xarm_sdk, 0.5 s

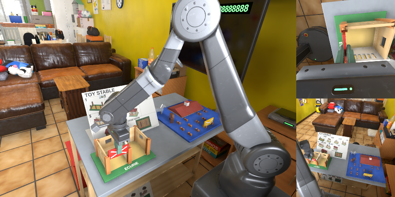R 437 295 878, 0 1 -100, 100 2 0, 6. Base. Camera -46 508 1383, 73 -53 -44, -57 -82 6
arm.set_servo_cartesian([436.7, 295.4, 878.2, 179.8, -0.6, 91.2])
arm.set_gripper_position(43)
base.move(0.0, 0.0, 0.0)

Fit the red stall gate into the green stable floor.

arm.set_servo_cartesian([436.7, 296.3, 812.6, 180.0, -0.5, 91.2])
arm.set_gripper_position(0)
base.move(-0.1, 0.1, 0.0)
